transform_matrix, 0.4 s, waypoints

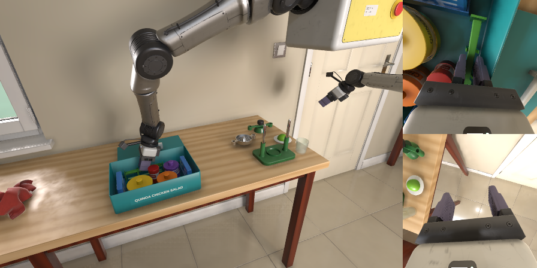R 237 -342 161, 61 21 -77, 32 -95 0, 70. L 299 630 48, 2 35 -93, 100 -8 -1, 18. Base. Camera -473 706 568, 81 -36 -46, -43 -90 -5
right matrix: 0.727 0.323 0.606 0.237 0.246 -0.946 0.209 -0.342 0.641 -0.003 -0.768 0.161; gripper: 0.070
left matrix: 0.077 0.997 0.021 0.299 0.932 -0.080 0.354 0.630 0.355 -0.008 -0.935 0.048; gripper: 0.018
base: 0.000 0.000 0.000

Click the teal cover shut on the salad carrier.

right matrix: 0.727 0.323 0.606 0.237 0.246 -0.946 0.209 -0.341 0.641 -0.003 -0.768 0.161
left matrix: 0.074 0.997 0.031 0.302 0.932 -0.081 0.355 0.629 0.356 0.003 -0.935 0.107; gripper: 0.044
base: 0.000 0.001 0.000
